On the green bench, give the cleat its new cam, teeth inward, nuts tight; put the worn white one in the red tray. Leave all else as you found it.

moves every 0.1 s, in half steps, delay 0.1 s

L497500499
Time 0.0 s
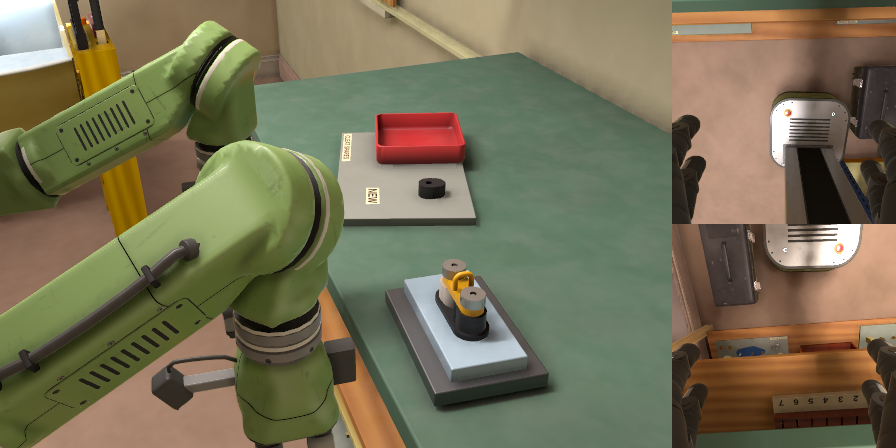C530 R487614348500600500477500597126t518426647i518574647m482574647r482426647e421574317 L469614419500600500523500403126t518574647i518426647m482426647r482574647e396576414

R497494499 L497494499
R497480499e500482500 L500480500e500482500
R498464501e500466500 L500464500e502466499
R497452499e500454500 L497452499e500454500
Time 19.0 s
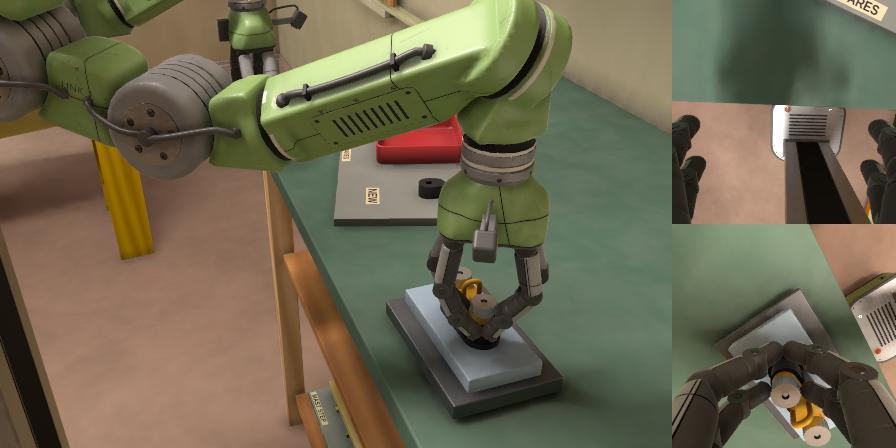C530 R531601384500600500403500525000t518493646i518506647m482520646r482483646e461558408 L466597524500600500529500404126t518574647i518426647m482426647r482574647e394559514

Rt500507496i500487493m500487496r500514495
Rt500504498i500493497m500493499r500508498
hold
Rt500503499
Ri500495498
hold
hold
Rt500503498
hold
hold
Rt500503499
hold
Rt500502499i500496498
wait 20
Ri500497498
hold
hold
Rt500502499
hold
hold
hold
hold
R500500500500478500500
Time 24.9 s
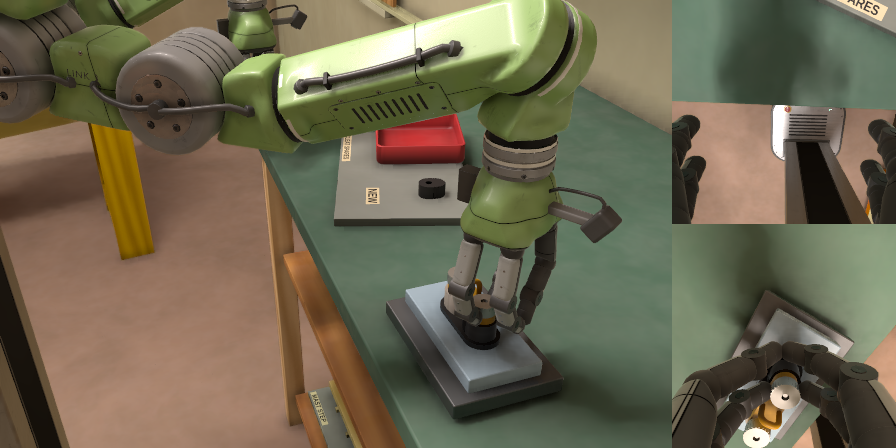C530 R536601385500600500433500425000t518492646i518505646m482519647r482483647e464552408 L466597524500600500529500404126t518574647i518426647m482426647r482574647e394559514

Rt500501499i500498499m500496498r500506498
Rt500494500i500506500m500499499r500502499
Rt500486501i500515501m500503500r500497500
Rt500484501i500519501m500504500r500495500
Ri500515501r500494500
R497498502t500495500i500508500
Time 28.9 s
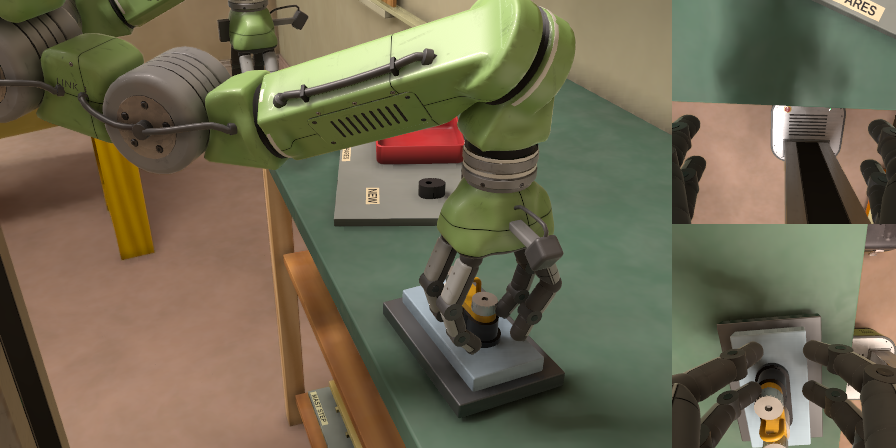C530 R530601384501600500404501471030t518477647i518523647m482523647r482474647e458556408 L466597523500600500529500404126t518574647i518426647m482426647r482574647e393559513

R538498529
R542498485
R525500451
R490502451m500496499r500500501
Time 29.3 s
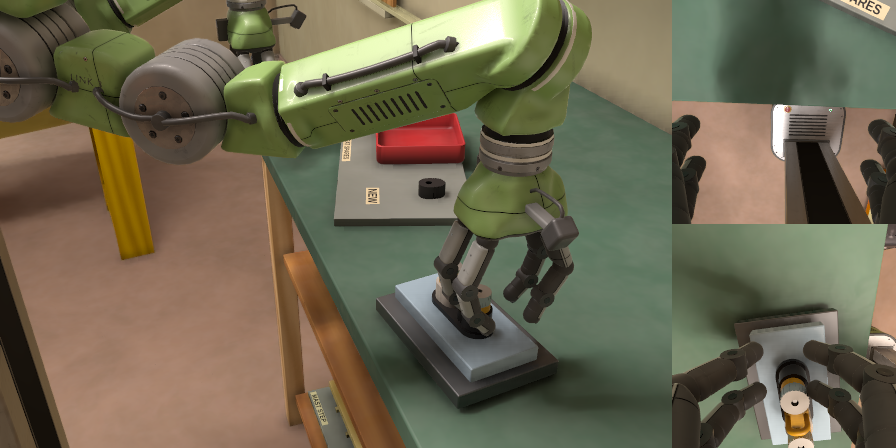C530 R537601383500600500404500471030t518477647i518523647m482524647r482477646e465554406 L466598524500600500529500404126t518574647i518426647m482426647r482574647e394559514

R458498476r500499500
R453496518
R469494550
R508496549
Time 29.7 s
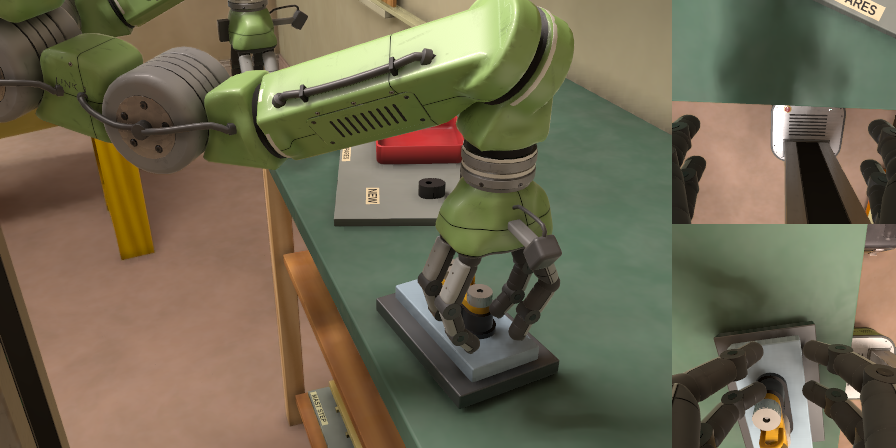C530 R530601384501600500404501471030t518477647i518523647m482523647r482475647e458556408 L466597523500600500529500404126t518574647i518426647m482426647r482574647e393559513

R540500528r500502500
R542500485
R523500452r500501500
R486498453
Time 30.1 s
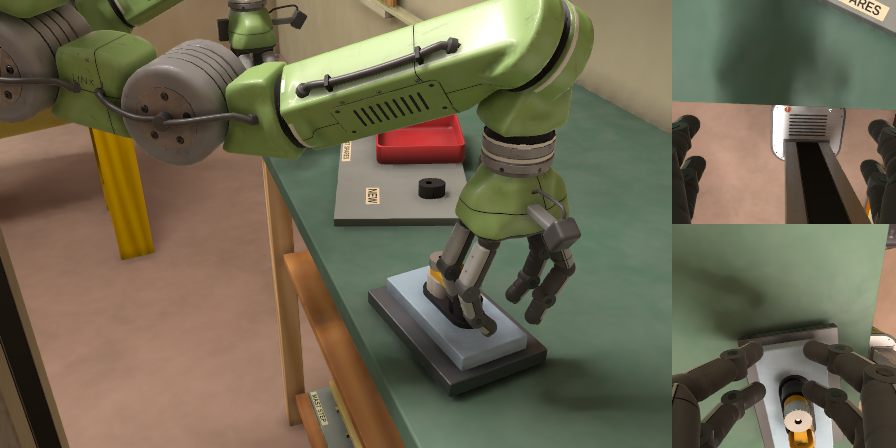C530 R537601383500600500404500471030t518477647i518523647m482523647r482477647e465554406 L466598524500600500529500404126t518574647i518426647m482426647r482574647e394559514

R456496477
R453496518
R470496552
R509498551
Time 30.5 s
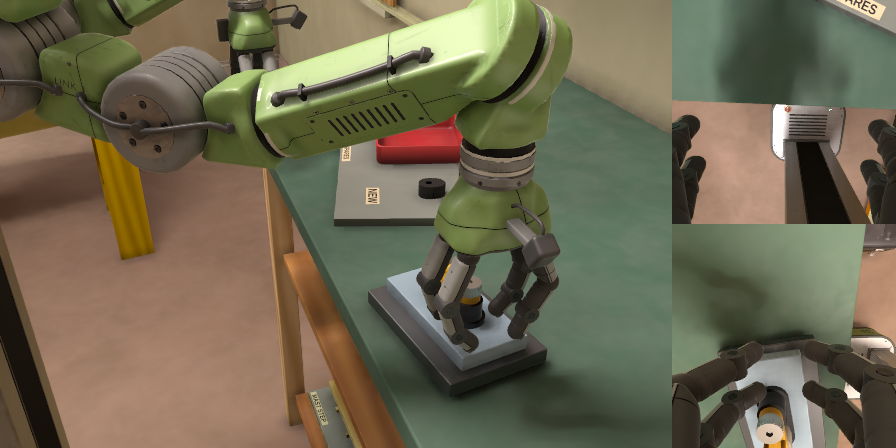C530 R530600385501600500404501471030t518477647i518523647m482523647r482477647e458556409 L465597523500600500529500404126t518574647i518426647m482426647r482574647e393559513

R542500524
R544500481
R523500449
R483500452e494492485
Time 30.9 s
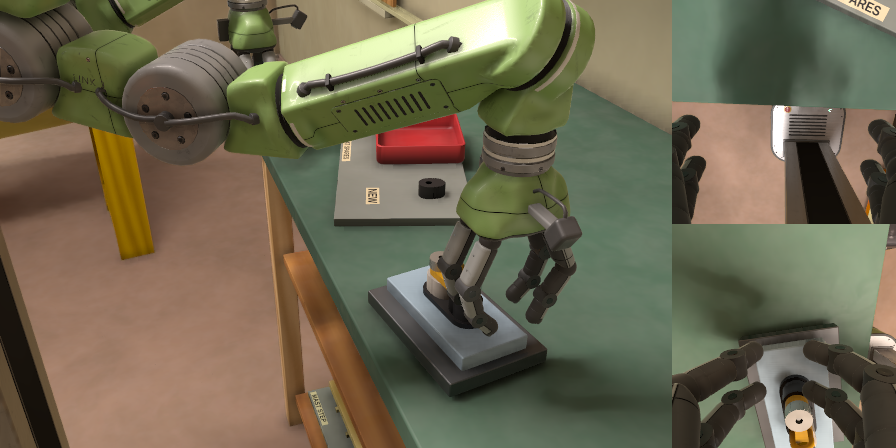C530 R538601383500600500404500471030t518477647i518523647m482523647r482477647e466554406 L467598524500600500529500404126t518574647i518426647m482426647r482574647e394559514

R454496476
R452494521
R471496554
R510498549
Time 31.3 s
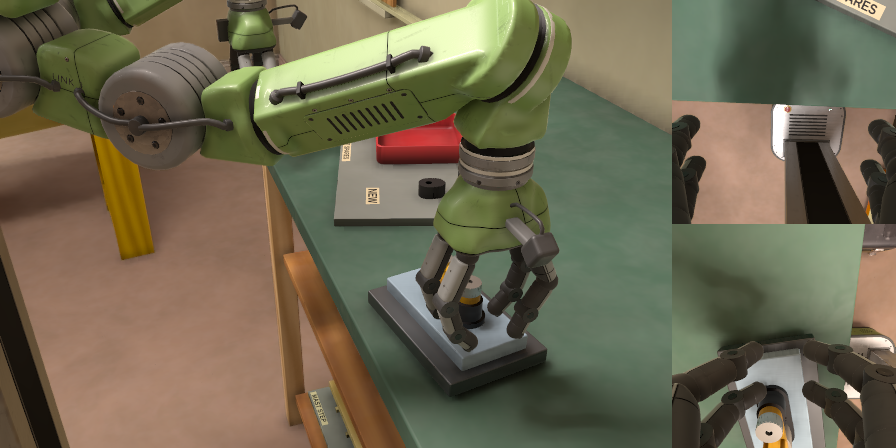C530 R530600387501600500404501471030t518477647i518523647m482523647r482477647e458555409 L465597524500600500529500404126t518574647i518426647m482426647r482574647e393559513

R541500522
R544500481
R526502450
R496500461
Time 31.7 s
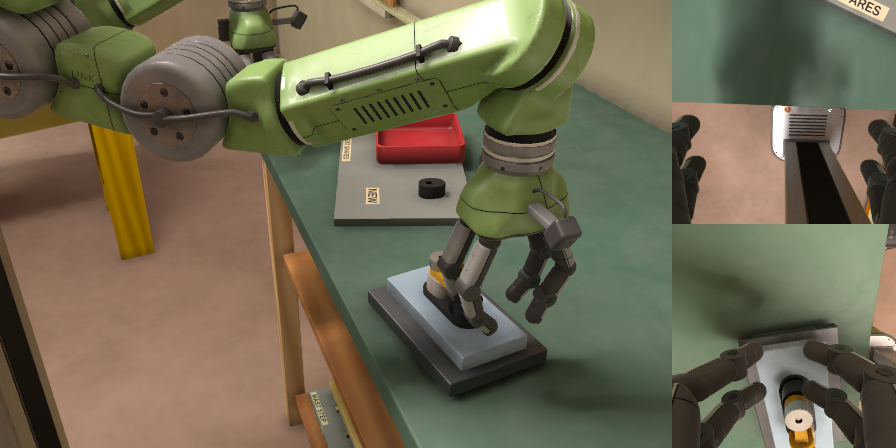C530 R538601383500600500404500471030t518477647i518523647m482523647r482477647e466554406 L466598524500600500529500404126t518574647i518426647m482426647r482574647e394559514

R472496491
R470494513
R484494521
R496498516
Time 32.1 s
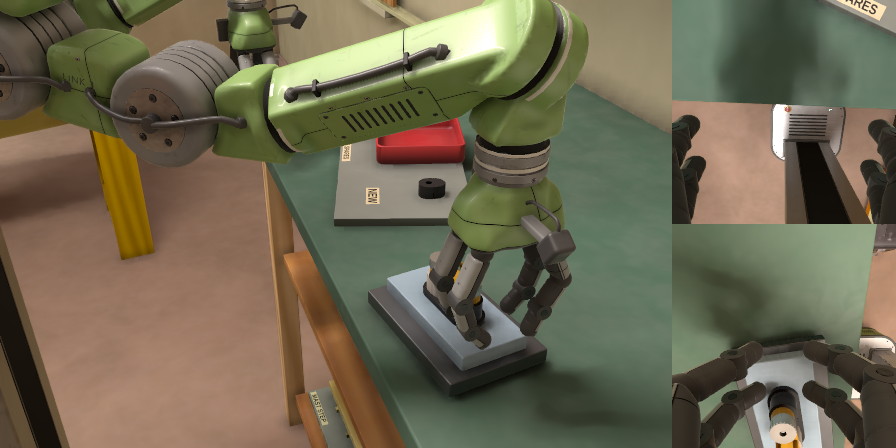C530 R533600384501600500404501471030t518477647i518523647m482523647r482477647e462555407 L465597524500600500529500404126t518574647i518426647m482426647r482574647e393559513

hold
hold
hold
hold
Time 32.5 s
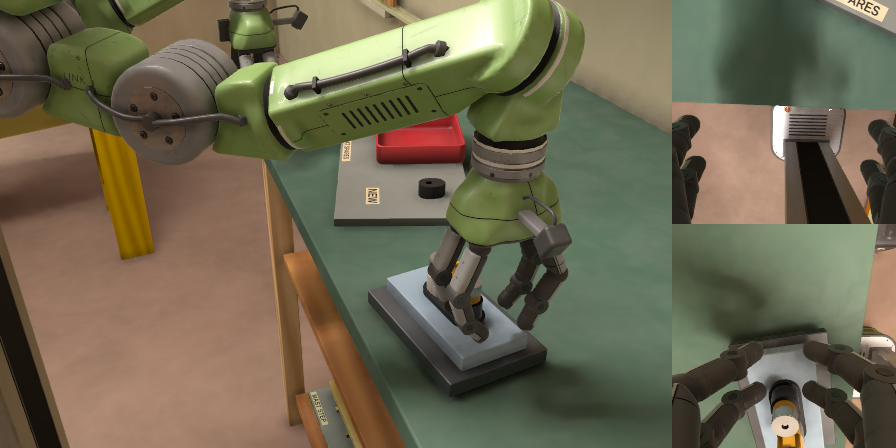C530 R534601384500600500404500471030t518477647i518523647m482523647r482477647e462555408 L466598524500600500529500404126t518574647i518426647m482426647r482574647e394559514

hold
R494496501
hold
hold
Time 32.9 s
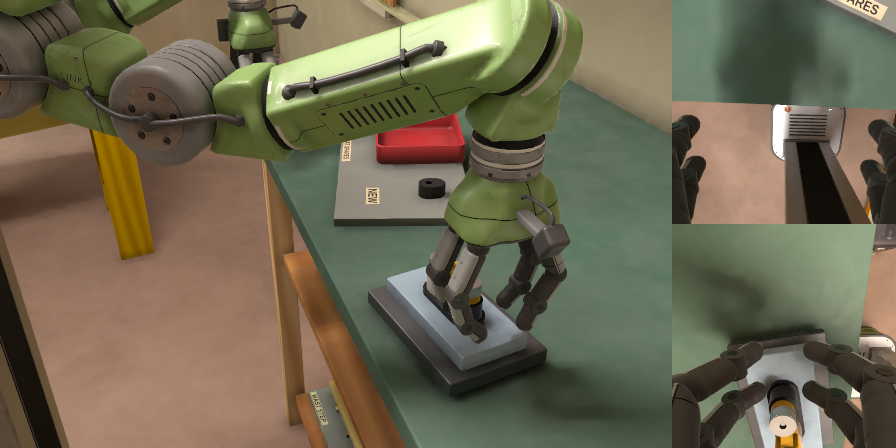C530 R533600384500600500404500471030t518477647i518523647m482523647r482477647e462555407 L466597524500600500529500404126t518574647i518426647m482426647r482574647e393559514

hold
hold
hold
R487500533500506500500
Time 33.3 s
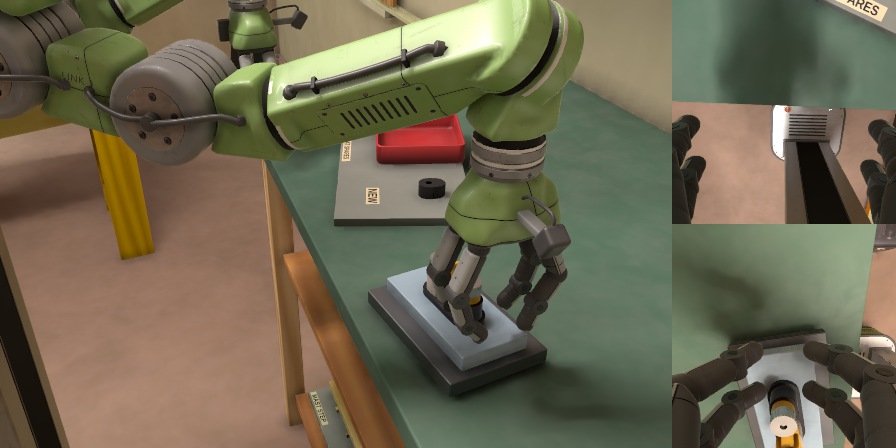C530 R533600385500600500404500472030t518477647i518523647m482523647r482477647e462555407 L466597523500600500529500404126t518574647i518426647m482426647r482574647e393559514

R480504561500514500500
R482504545500528500500
R489498516500542500500
R489498502500548500500
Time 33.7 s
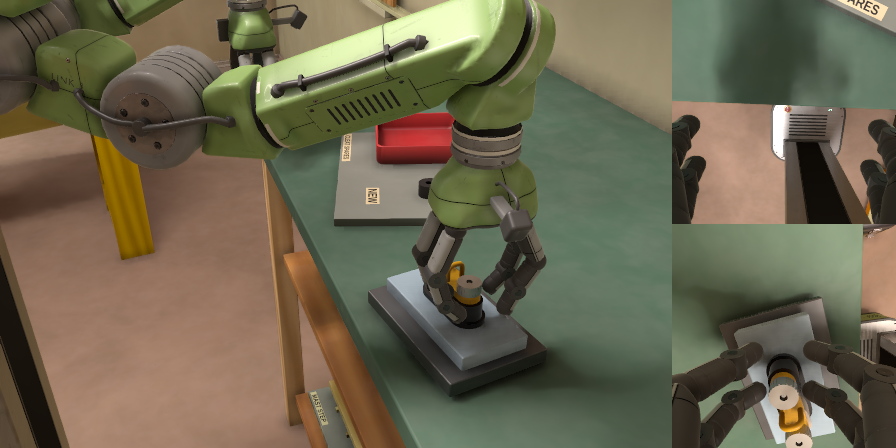C530 R530601392500600500400500491030t518477647i518523647m482523647r482477647e458557411 L466597524500600500529500404126t518574647i518426647m482426647r482574647e393559514

R490500499503544501500
R495500499503526501500
R497498499500510500500
hold
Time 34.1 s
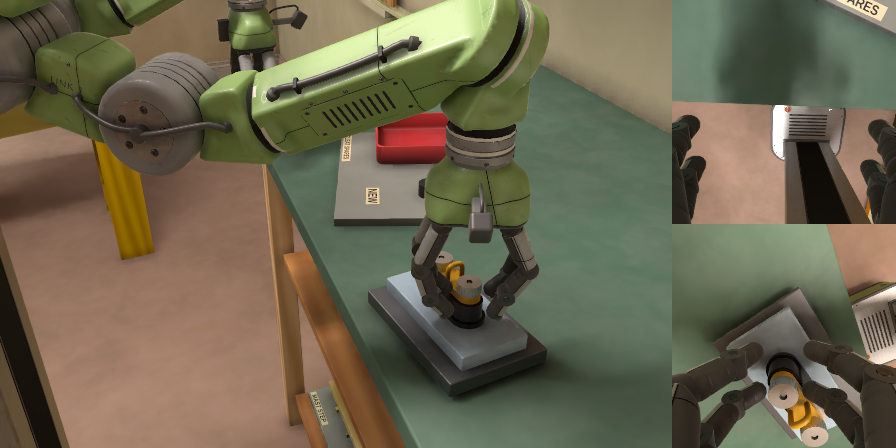C530 R529601392500600500401500513030t518477647i518523647m482523647r482477647e457559411 L466597523500600500529500404126t518574647i518426647m482426647r482574647e394559514

hold
hold
hold
R500500500
hold
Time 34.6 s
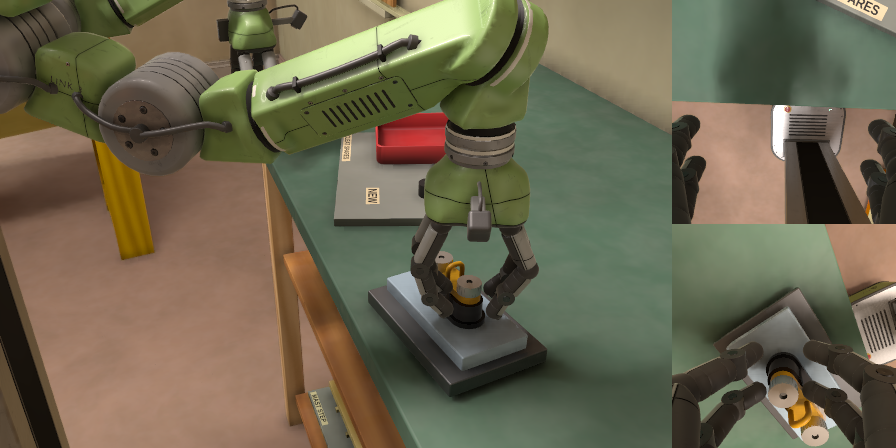C530 R530601392500600500401500513030t518477647i518523647m482523647r482477647e457559411 L466597524500600500529500404126t518574647i518426647m482426647r482574647e393559514

hold
hold
Rt500505500i500494500m500495500r500505500
hold
Rt500505500i500494500m500495500r500505500
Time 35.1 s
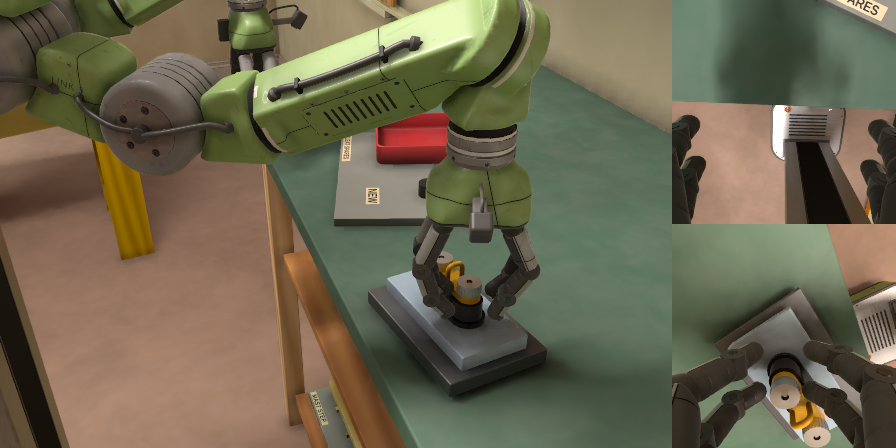C530 R530601392500600500401500513026t518479647i518521647m482521647r482479647e457559411 L466597524500600500529500404126t518574647i518426647m482426647r482574647e393559514

Rt500505500i500494500m500501500r500505500
Rt500505500i500494500r500501500
Rt500505500i500494500
R498500501t500505500i500494500
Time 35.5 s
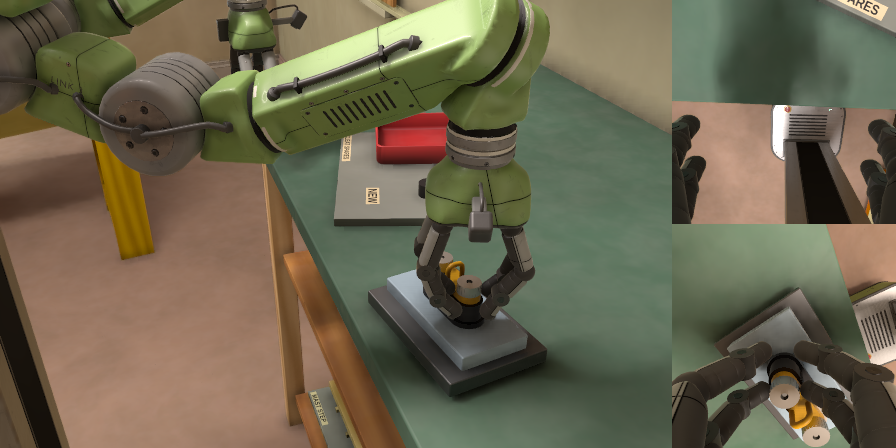C530 R530601392500600500401500513011t518486647i518513647m482522647r482481647e457559411 L466597524500600500529500404126t518574647i518426647m482426647r482574647e394559514

Rt500505500i500494500m500499500
Rt500505500i500494500
Rt500505500i500494500
Rt500505500
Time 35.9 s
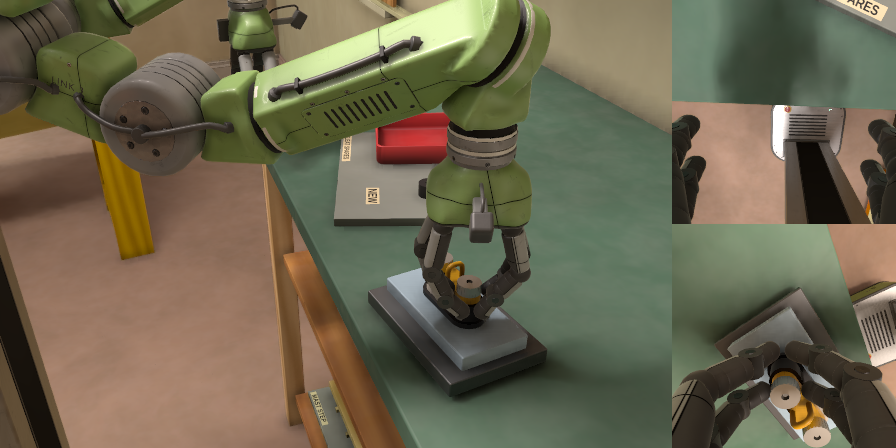C530 R530601392500600500401500513000t518491647i518507647m482522647r482481647e458559411 L466597524500600500529500404126t518574647i518426647m482426647r482574647e393559514

Rt500503498i500493497m500493498r500507498
Rt500514492i500478487m500477491r500523490
Rt500508495i500485492m500484495r500515494
Rt500501499i500496498m500496499r500505499
Ri500497498r500504499
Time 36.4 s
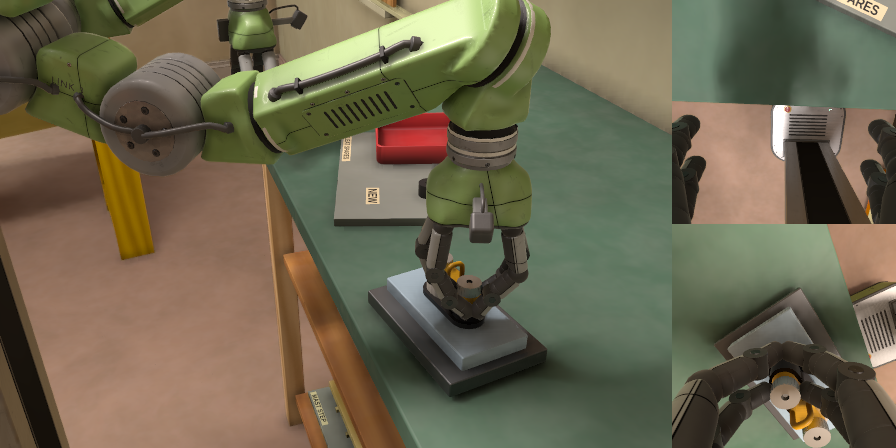C530 R530601392500600500401500513000t518492646i518505646m482520646r482482647e458559411 L466597524500600500529500404126t518574647i518426647m482426647r482574647e394559514

Rt500501499m500496499
Ri500497498
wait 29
Rt500503499i500496498
hold
hold
Rt500502499
hold
hold
hold
hold
R500498500500480500500
R504498500500458500500
R505500501500452500500
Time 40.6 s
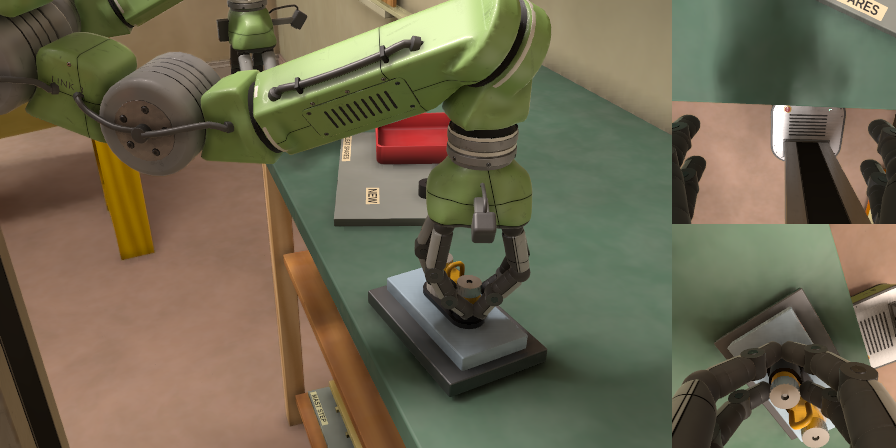C530 R530601392500600500400500497000t518492646i518505646m482519646r482482647e458558411 L466597524500600500529500404126t518574647i518426647m482426647r482574647e394559514

R505498501499452498500i500497499
R504498502499452498500
R505498504500452500500
R505498504500452500500
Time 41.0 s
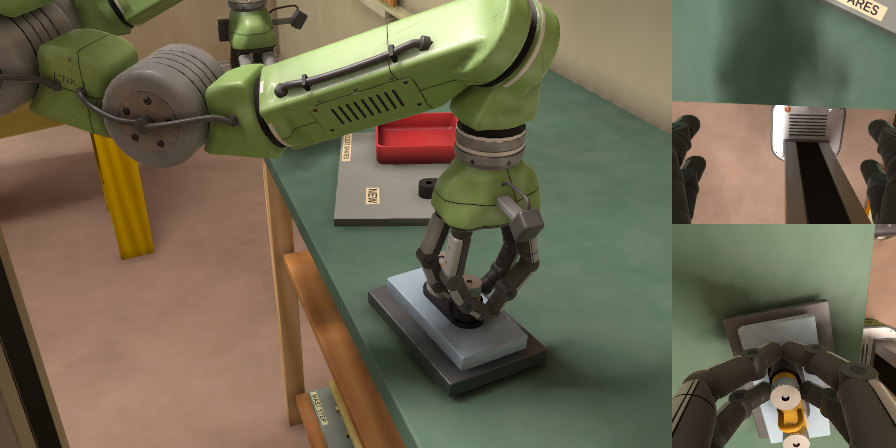C530 R532601392500600500406500466000t518492646i518505646m482519646r482483647e459556411 L466597524500600500529500404126t518574647i518426647m482426647r482574647e393559514

R505498504500452500500
R503498505499452498500
R503498505499452498500
R501500506500454500500i500496498
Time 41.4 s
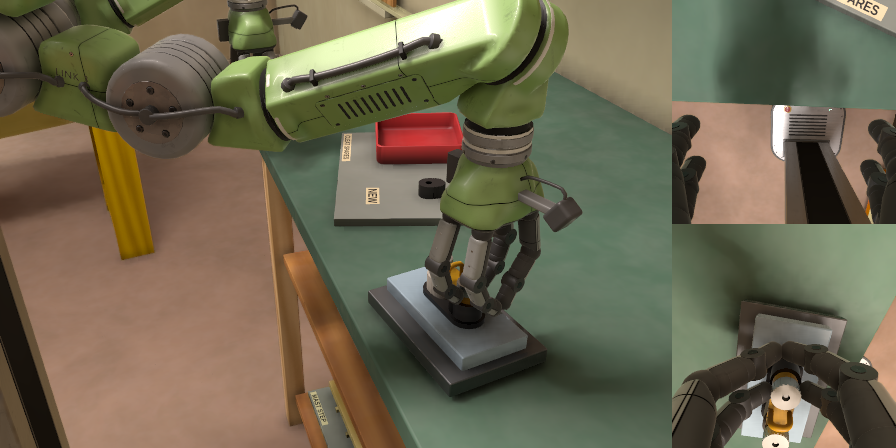C530 R533601393500600500425500434000t518492646i518505646m482519646r482483646e460554411 L466597524500600500529500404126t518574647i518426647m482426647r482574647e393559514

R501498506500456500500
R500498504500472500500
hold
hold
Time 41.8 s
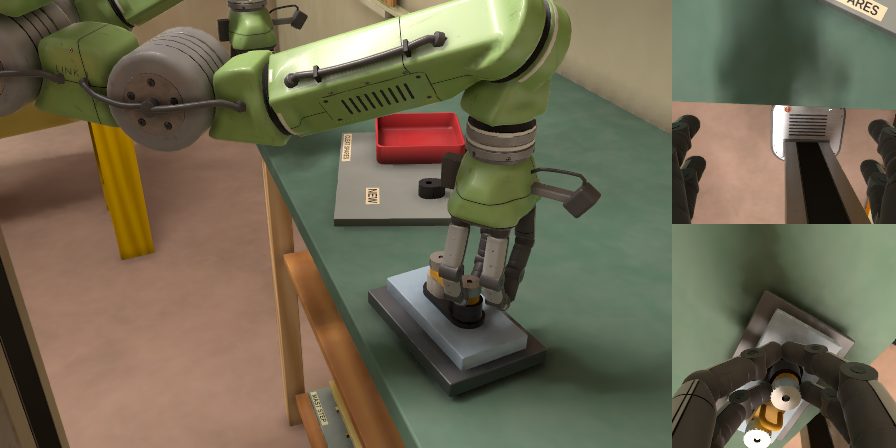C530 R534601394500600500444500417000t518492646i518505646m482519646r482483646e460553411 L466597524500600500529500404126t518574647i518426647m482426647r482574647e393559514

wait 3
Ri500497499
Rt500497500i500503500m500498499r500502499
Rt500489501i500512501m500502500r500497500
Rt500486501i500517501m500504500r500494500
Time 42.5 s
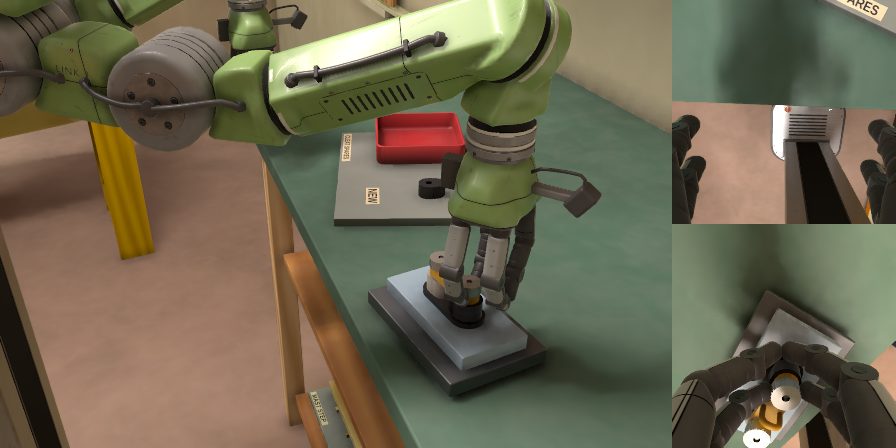C530 R534601394500600500444500417009t518486646i518511646m482520646r482482646e460553411 L466597524500600500529500404126t518574647i518426647m482426647r482574647e393559514

Rt500488501
Rr500494500
Ri500504500r500498500
hold
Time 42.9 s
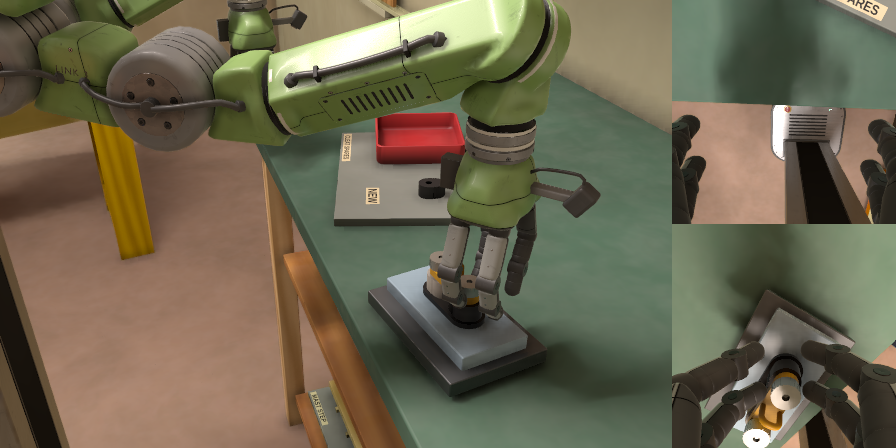C530 R534601394500600500444500417030t518477647i518523647m482523646r482476646e460553411 L466597524500600500529500404126t518574647i518426647m482426647r482574647e393559514

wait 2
R495500499502520499500
R493500495502540499500
R493498495500548500500
R493496495500548500500
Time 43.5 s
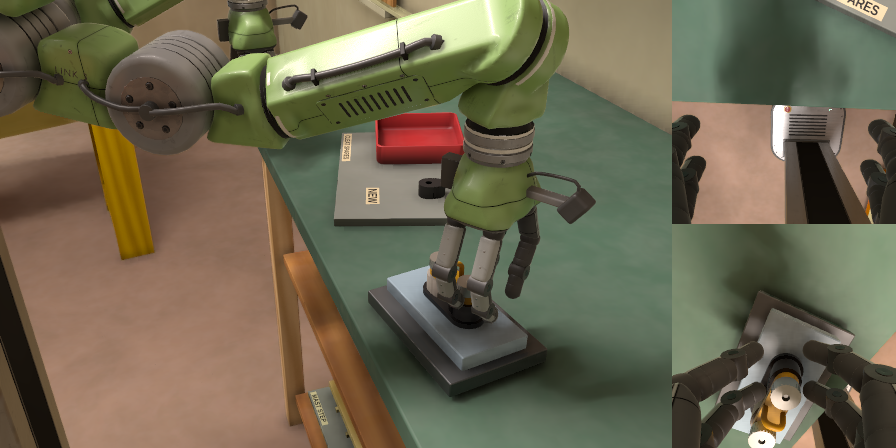C530 R533601393500600501425501433030t518477647i518523647m482523646r482476646e460554411 L466597524500600500529500404126t518574647i518426647m482426647r482574647e393559514

R493498495500548500500
R492500498500544500500
R493498500500528500500
R496498500
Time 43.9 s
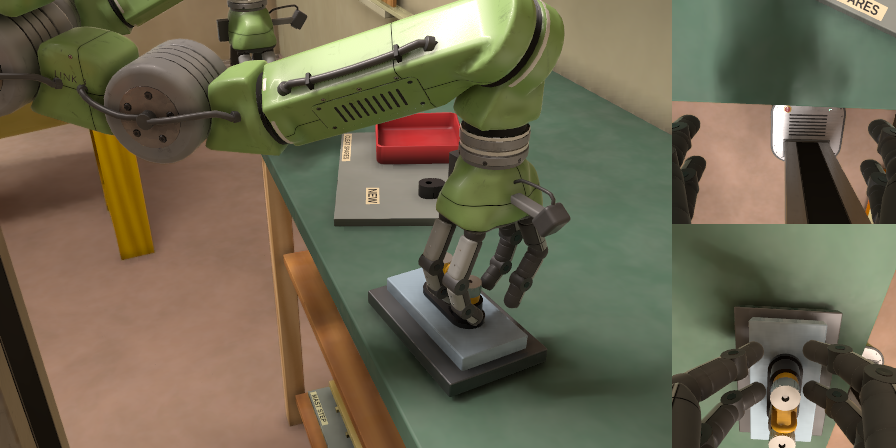C530 R532601393501600501409501457030t518477647i518523647m482523646r482476646e459556411 L466597524500600500529500404126t518574647i518426647m482426647r482574647e393559514

hold
hold
R504498519
R510496529498500501500
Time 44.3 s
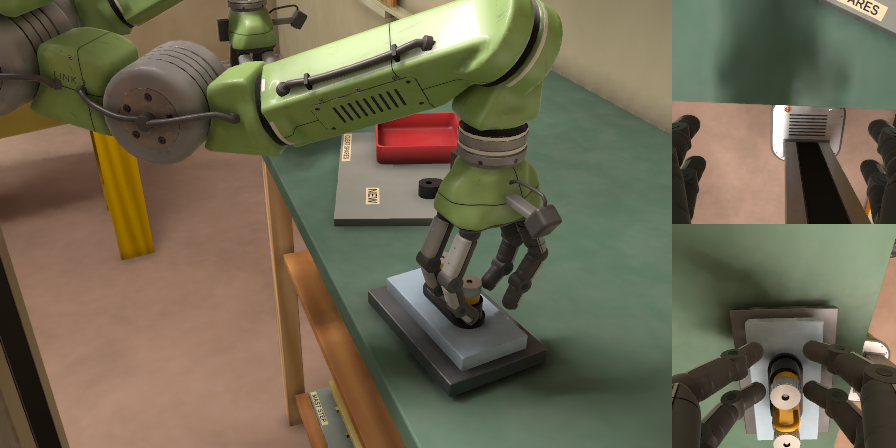C530 R533601394500600501409500459030t518477647i518523647m482523646r482476646e459556411 L466597524500600500529500404126t518574647i518426647m482426647r482574647e393559514

R516496500
R516498465m500497500
R493498456m500494500
R464498470m500494499
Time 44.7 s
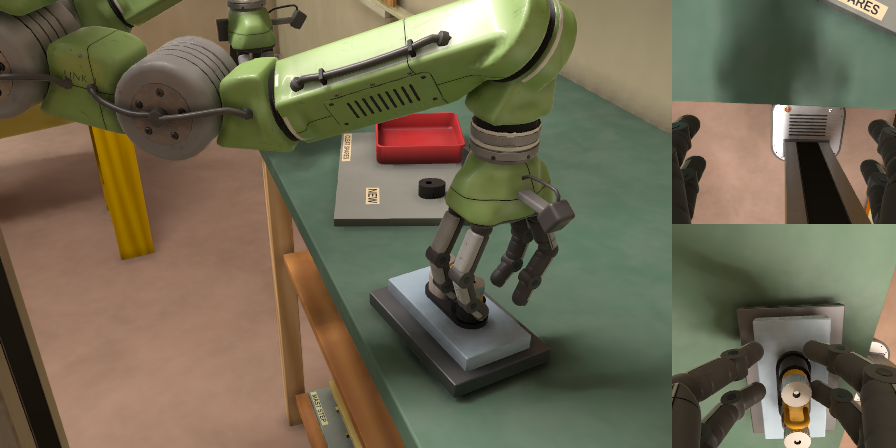C530 R535601391500600500409499459030t518477647i518523647m482526647r482476646e462555410 L466597524500600500529500404126t518574647i518426647m482426647r482574647e394559514

R455498510m500498500
R466496545
R499498549m500501500r500505499
R533496529r500504500
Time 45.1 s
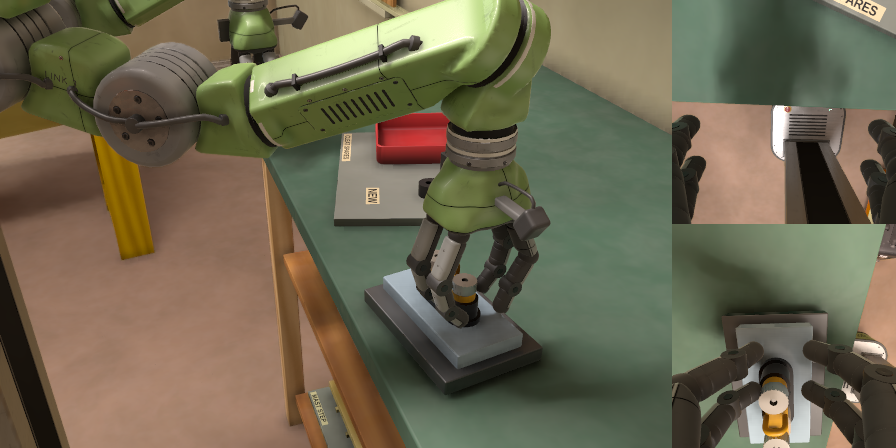C530 R529601394500600500409500459030t518477647i518523647m482522647r482475647e456556412 L466597523500600500529500404126t518574647i518426647m482426647r482574647e393559513

R542500489r500502500
R530500457
R497500451m500494499
R464500470r500499500
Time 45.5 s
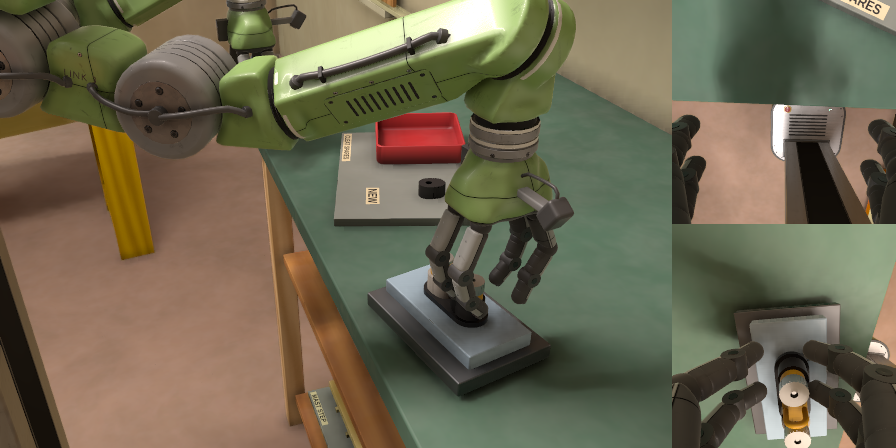C530 R535601390499600500409499459030t518477647i518523647m482524647r482477647e462555409 L466598524500600500529500404126t518574647i518426647m482426647r482574647e394559514

R453496511m500499500
R465494546
R498498552r500504499
R533498532r500504499
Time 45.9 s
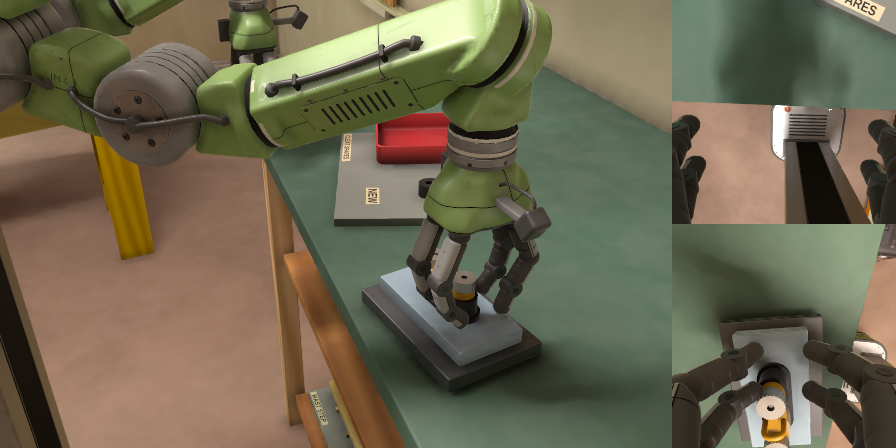C530 R529601395500600500409500459030t518477647i518523647m482523647r482476647e456556412 L465597523500600500529500404126t518574647i518426647m482426647r482574647e393559513

R543500491r500502500
R532500456
R497500451
R461498469
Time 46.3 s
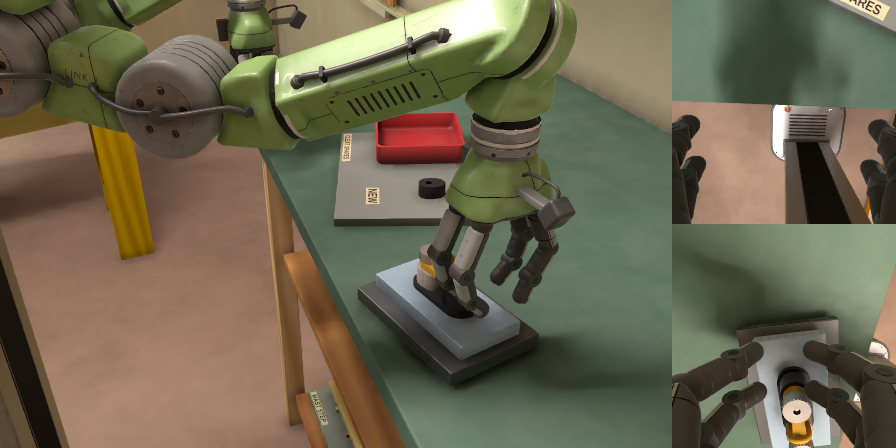C530 R536601391499600500409499459030t518477647i518523647m482524647r482477647e462555409 L466598524500600500529500404126t518574647i518426647m482426647r482574647e394559514

R452496512
R464494549r500499500
R500496551
R535500533
